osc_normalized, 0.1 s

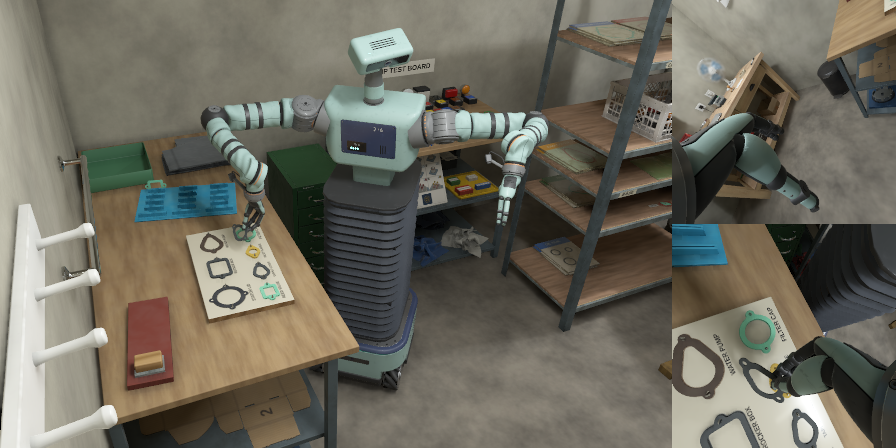R 442 -314 102, 46 -39 -80, -69 41 -60, 0, tips 13 36 105, 18 45 106, 4 45 105. L 322 459 224, 0 0 -100, -100 0 0, 81, tips 13 10 103, 18 -89 104, 3 -89 105. Base. Camera 1857 388 1126, -81 -23 -54, -28 96 1

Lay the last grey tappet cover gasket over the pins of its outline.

[0.105, 0.125, -0.008, -0.011, -0.060, -0.076, 1.00, 0.000, 0.000, 0.000, 0.000, 0.000, 0.000, 0.000, 0.000, 0.000, 0.000, 0.000, 0.000, 0.000, 0.000, 0.000, -1.00, 0.000, 0.000, 0.000, 0.000, 0.000, 0.000, 0.000, 0.000, 0.000, 0.000, 0.000, 0.000]
